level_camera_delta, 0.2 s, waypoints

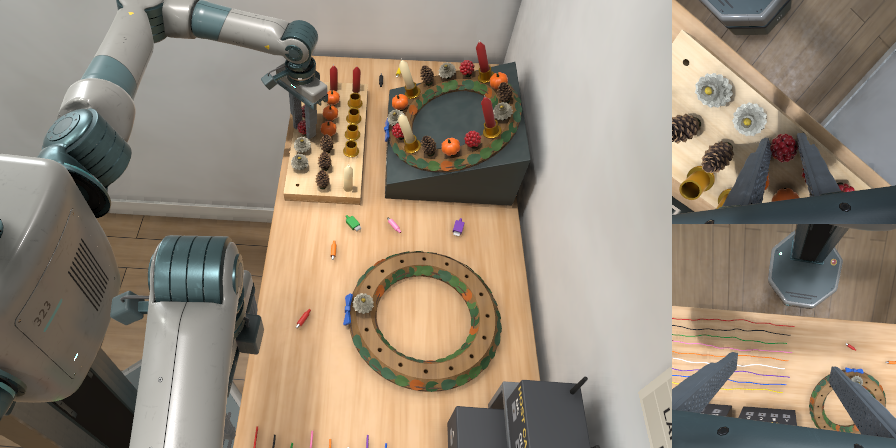R -129 714 261, 0 100 0, 14 0 99, 128. L -85 1044 1022, 0 100 0, -70 0 71, 38. Base. Camera 1091, 0 82 57, 100 1 0

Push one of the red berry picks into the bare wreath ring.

R500500500500500500500 L500500500500500500491 B500500500
